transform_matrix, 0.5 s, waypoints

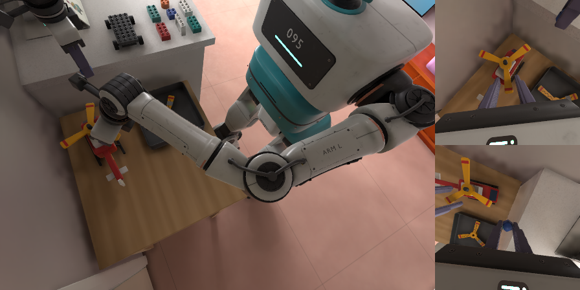R 566 -313 191, -1 0 -100, 15 -99 0, 30. L 587 -124 133, 29 -30 -91, -72 -70 0, 42. Base. Camera 523 232 721, -30 -28 -91, -85 50 13
right matrix: 0.988 0.152 -0.006 0.566 0.152 -0.988 -0.002 -0.313 -0.006 0.001 -1.000 0.191; gripper: 0.030
left matrix: 0.632 -0.717 0.293 0.587 -0.650 -0.697 -0.302 -0.124 0.421 0.001 -0.907 0.133; gripper: 0.042
base: 0.000 0.000 0.000

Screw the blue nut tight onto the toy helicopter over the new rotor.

right matrix: 0.988 0.152 -0.006 0.566 0.152 -0.988 -0.002 -0.313 -0.006 0.001 -1.000 0.192; gripper: 0.000
left matrix: 0.503 -0.831 0.238 0.590 -0.723 -0.556 -0.411 -0.102 0.473 0.034 -0.880 0.170
